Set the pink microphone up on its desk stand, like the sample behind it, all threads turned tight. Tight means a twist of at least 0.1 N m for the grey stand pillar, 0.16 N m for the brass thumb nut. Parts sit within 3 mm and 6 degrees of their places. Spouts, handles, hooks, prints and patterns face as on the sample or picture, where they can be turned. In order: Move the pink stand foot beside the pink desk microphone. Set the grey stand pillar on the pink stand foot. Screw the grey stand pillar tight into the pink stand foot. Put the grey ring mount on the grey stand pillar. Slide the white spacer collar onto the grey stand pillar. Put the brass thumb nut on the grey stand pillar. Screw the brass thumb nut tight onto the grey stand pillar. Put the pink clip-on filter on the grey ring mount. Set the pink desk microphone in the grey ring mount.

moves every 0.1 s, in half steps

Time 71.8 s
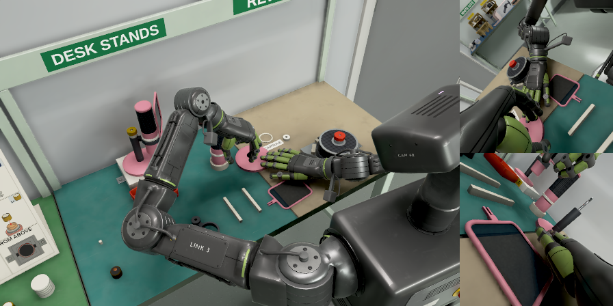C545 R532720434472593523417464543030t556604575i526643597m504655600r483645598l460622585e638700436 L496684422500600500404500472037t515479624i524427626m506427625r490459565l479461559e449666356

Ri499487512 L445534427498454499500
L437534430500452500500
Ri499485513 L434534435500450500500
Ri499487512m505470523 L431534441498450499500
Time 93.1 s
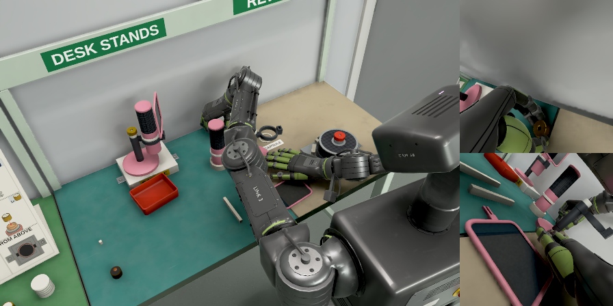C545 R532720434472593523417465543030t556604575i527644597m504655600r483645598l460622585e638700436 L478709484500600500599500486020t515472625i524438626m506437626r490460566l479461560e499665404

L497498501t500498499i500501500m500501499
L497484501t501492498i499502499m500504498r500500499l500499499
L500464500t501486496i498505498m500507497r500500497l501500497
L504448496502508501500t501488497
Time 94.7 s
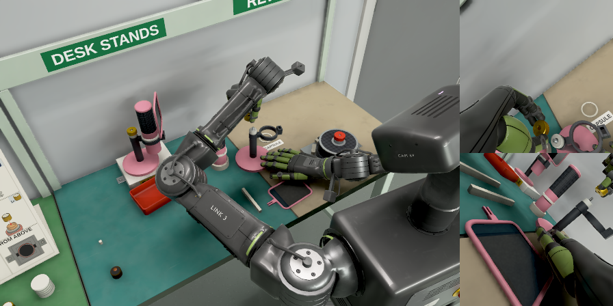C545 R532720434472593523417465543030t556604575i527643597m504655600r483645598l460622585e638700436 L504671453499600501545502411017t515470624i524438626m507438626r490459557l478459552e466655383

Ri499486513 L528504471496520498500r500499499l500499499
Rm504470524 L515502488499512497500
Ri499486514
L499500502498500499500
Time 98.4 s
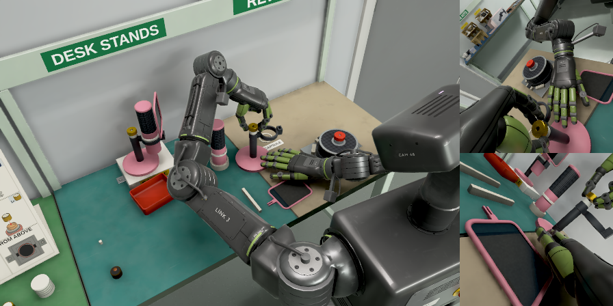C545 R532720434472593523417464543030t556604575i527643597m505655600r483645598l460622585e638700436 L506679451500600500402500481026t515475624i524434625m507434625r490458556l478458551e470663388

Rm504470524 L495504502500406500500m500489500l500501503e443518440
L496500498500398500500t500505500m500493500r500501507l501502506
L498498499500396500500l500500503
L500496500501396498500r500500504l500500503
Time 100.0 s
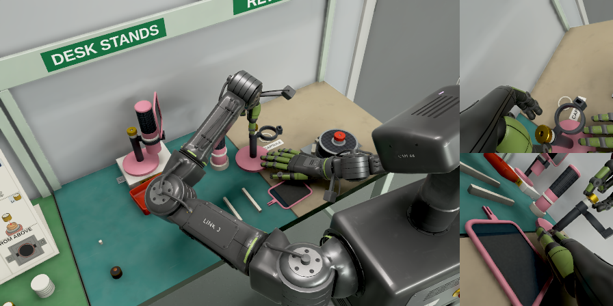C545 R532720434472593523417465543030t556604575i527643597m504655600r483645598l460622585e638700436 L505679455500600500495500400045t515485624i524425625m507425625r490460566l479461560e460662377

L478502525
L484502532
L497502537t500494500
Ri499488512 L512502533500500500500
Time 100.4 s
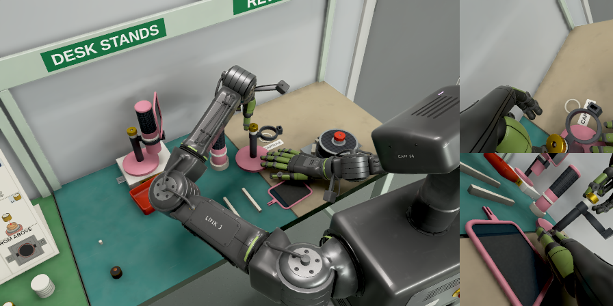C545 R532720434472593523417465543030t556604575i527643597m504655600r483645598l460622585e638700436 L503679461500600500495500400045t512484624i524425625m507425625r490460566l479461560e462662379

L525500526t503493500
L530500511t504495500
L533500497t505498500
L525500481t505501501
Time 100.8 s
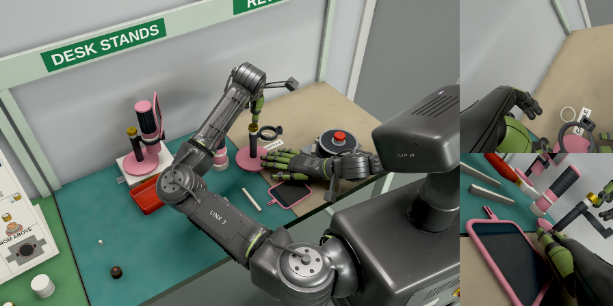C545 R532720434472593523417464543030t556604575i527644597m504655600r483645598l460622585e638700436 L509679462500600500495500400036t514476624i524425625m507425625r490460566l479461560e465661383

L516500472t504504501
Ri499488511 L500502469t503506501
L488502470t501507501
L477500479t499506500e480494477
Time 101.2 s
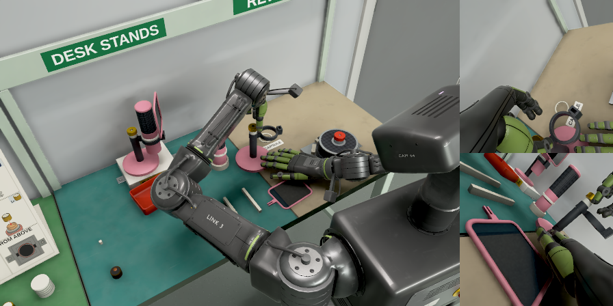C545 R532720434472593523417465543030t556604575i527644597m504655600r483645598l460622585e638700436 L509679456500600500495500400039t520479625i524425625m507425625r490460566l479461560e462662380

Ri499487512 L469500491t497506500e485496481
L467500503t495504500e492502489
L470500519t493501500e497502496
L480502530t493498500e505498507
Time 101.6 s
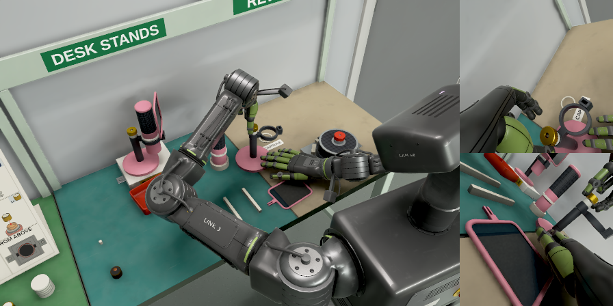C545 R532720434472593523417465543030t556604575i527643597m504655600r483645598l460622585e638699436 L503679457500600500495500400048t516488625i524425625m507425625r490460566l479461560e460662377

L494502535t494495499
L508500533t497493499
L520500528t500492499
L529500517t503493500
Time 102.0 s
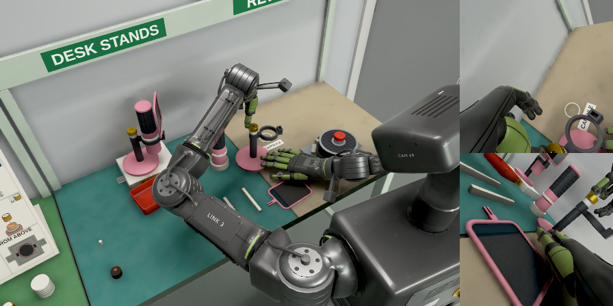C545 R532720434472593523417464543030t556604575i527643597m504655600r483645598l460622585e638700436 L505679463500600500495500400042t508482624i524425625m507425625r490460566l479461560e463661381

L534500504t506494500
L531502487t508498501
Ri499488512 L520502474t508502501
L505502467t506505501
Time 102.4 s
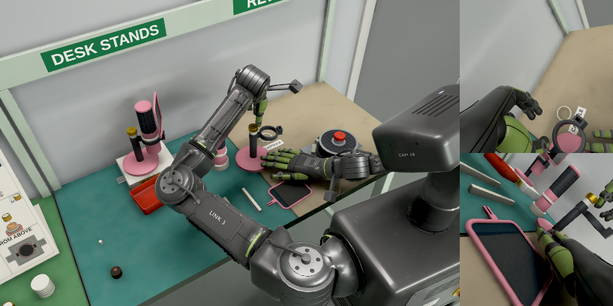C545 R532720434472593523417464543030t556604575i527644597m505655600r483645598l460622585e638700436 L510679460500600500495500400035t517475624i524425625m507425625r490460566l479461560e464661382

L492502467t503507501
L479502476t500508501
L469500486t498507501
L466500501t496506500
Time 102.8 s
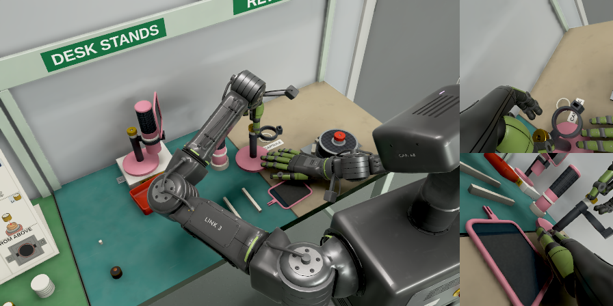C545 R532720434472593523417465543031t556604575i527644597m505655600r483645598l460622585e638700436 L506679455500600500495500400044t521483625i524425625m507425625r490460566l479461560e461662378

L468502515t494503500
Ri499487512 L478502527t493500499
L489500535t493496499
L504500536t496493499
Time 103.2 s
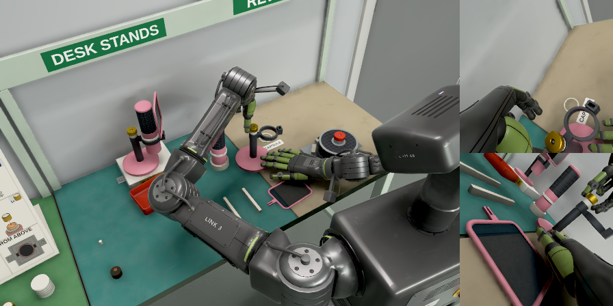C545 R532720434472593523417465543030t556604575i527643597m504655600r483645598l460622585e638700436 L502679460500600500495500400049t512489624i524425625m507425625r490460566l479461560e461662378

L518500531t499491500
L529500519t502491500
L532500507t505493500
L530502504t507497500
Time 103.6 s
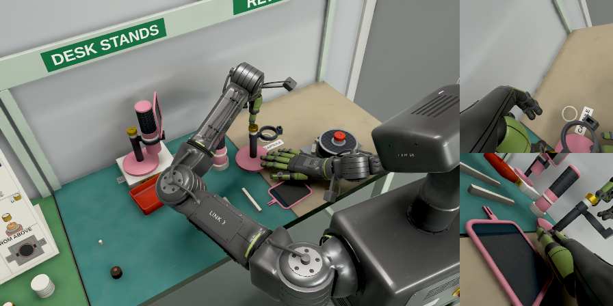C545 R532720434472593523417464543030t556604575i527643597m504655600r483645598l460622585e638700436 L508679463500600500495500400037t510477623i524425625m507425625r490460566l479461560e465662383

L523502503t507501501
Lt505502501
Lt501503501
hold
L499500502t499502500
hold
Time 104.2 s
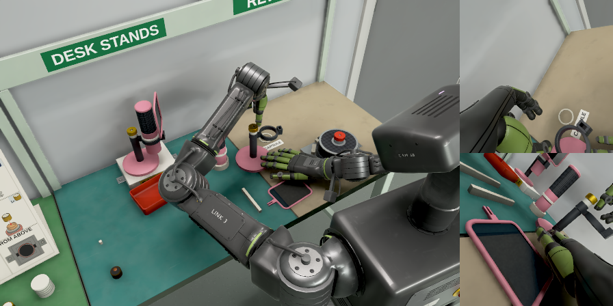C545 R532720434472593523417464543030t556604575i527643597m504655600r483645598l460622585e638700436 L510680463500600500495500400041t516481625i524425625m507425625r490460566l479461560e466662384

L498498495e496494496
L496498487e491494491
L497498479e488500487
L501502471e488502487
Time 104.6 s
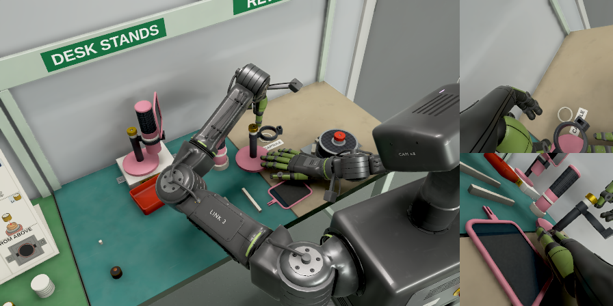C545 R532720434472593523417464543030t556604575i527643597m504655600r483645598l460622585e638699436 L510679461500600501495501400038t516478624i524425625m507425625r490460566l479461560e464661382

L495502470t499504500e486502484
L484502474t497505500e483500480
L473500482t497506500
L468500493t495505500
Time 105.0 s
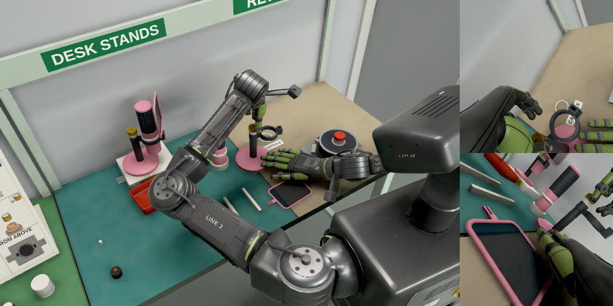C545 R532720434472593523417464543030t556604575i527643597m504655600r483645598l460622585e638700436 L508679455500600500495500400042t519482624i524425625m507425625r490460566l479461560e461662378

L468500506
L473502518t495500500
Ri499488512 L482502527t496498500
L493502532t497496500
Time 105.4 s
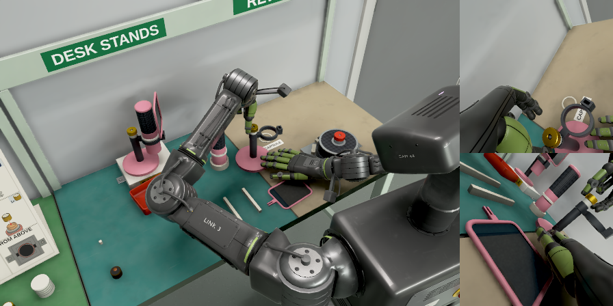C545 R532720434472593523417465543030t556604575i527643597m504655600r483645598l460622585e638700436 L503679458500600500495500400048t513488624i524425625m507425625r490460566l479461560e460662377

L504500531t499494500
L515500528t501493500
L524500519t503493500
Ri499488511 L529500508t505494500
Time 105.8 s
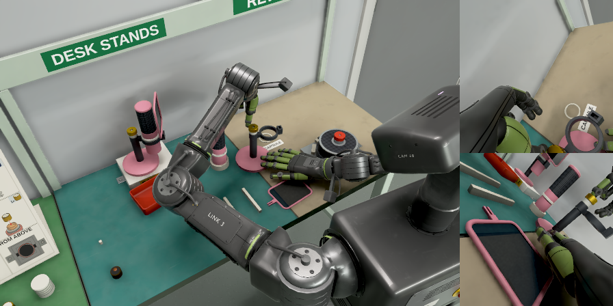C545 R532720434472593523417464543030t556604575i527644597m504655600r483645598l460622585e638700436 L505679463500600500495500400042t509481624i524425625m507425625r490460566l479461560e464661382

L530502493t506497500
L526502484t506500500
L519502485t505502501
L513502491t503503501
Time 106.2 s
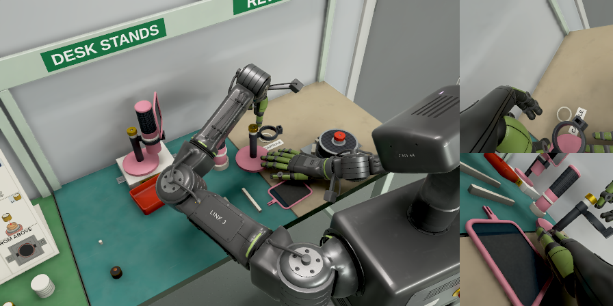C545 R532720434472593523417464543030t556604575i527643597m504655600r483645598l460622585e638700436 L511679461500600500495500400038t516478624i524425625m507425625r490460566l479461560e465661383

L508502497498500499500t500503500
Lt498502500
Lt498502500
hold
Ri499488512 L497498501
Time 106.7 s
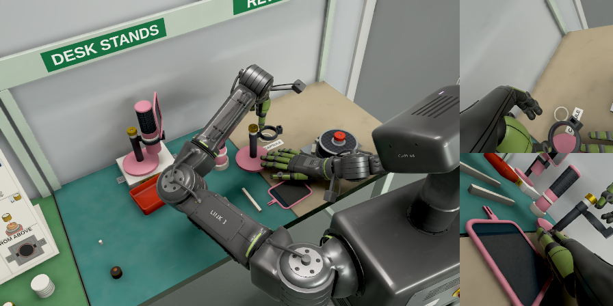C545 R532720434472593523417464543030t556604575i527643597m504655600r483645598l460622585e638700436 L512680460500600500495500400042t515481625i524425625m507425625r490460566l479461560e465661383

L495500497
L491500495
L490500493
L490500493
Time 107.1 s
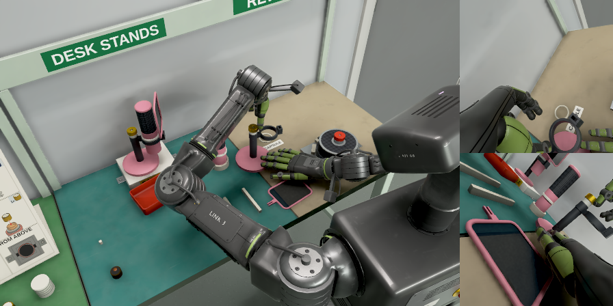C545 R532720434472593523417464543030t556604575i527644597m504655600r483645598l460622585e638700436 L511679459500600500495500400041t516481625i524425625m507425625r490460566l479461560e464662382

L490502493
L491502491t497502500
L492502489t496503500
L491502491
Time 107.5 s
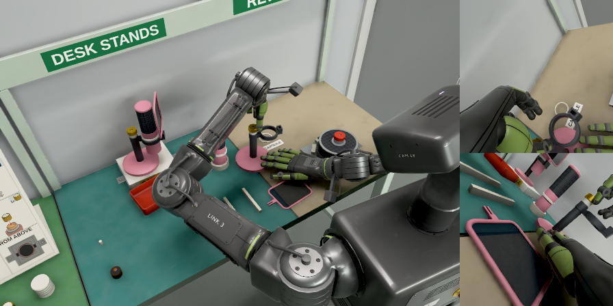C545 R532720434472593523417465543030t556604575i527644597m504655600r483645598l460622585e638700436 L510679457500600500495500400040t517480625i524425625m507425625r490460566l479461560e463662380

L490500493t496504500
Ri499487511m503470524 L488500494t495504499
L487500495
L486500497t494501499
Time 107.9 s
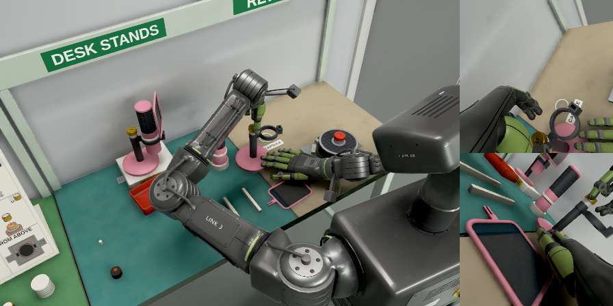C545 R532720434472593523417465543030t556604575i527643597m504655600r483645598l460622585e638700436 L508679455500600500495500400044t516484624i524425625m507425625r490460566l479461560e461662379

Ri499487512 L485500499
Ri499488512 L486500502
L487502504t497498500
L488502505t498497500
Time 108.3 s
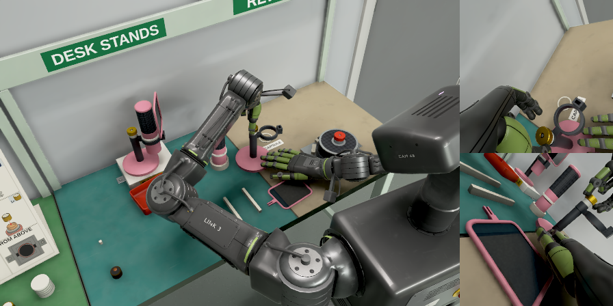C545 R532720434472593523417465543030t556604575i527643597m504655600r483645598l460622585e638700436 L505679455500600500495500400045t513485624i524425625m507425625r490460566l479461560e460662377

L489500508t499496500
L488500510
L490500511t501496500
Rm504470524 L492502512t502496500
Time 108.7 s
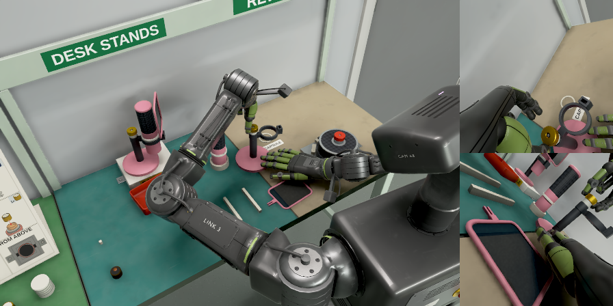C545 R532720434472593523417465543030t556604575i526643597m504655600r483645598l460622585e638700436 L503679456500600500495500400043t512483624i524425625m507425625r490460566l479461560e460662377

L496502512
Ri500487512 L498500513t502496500
L497500514t503496500
L499502515t503495500
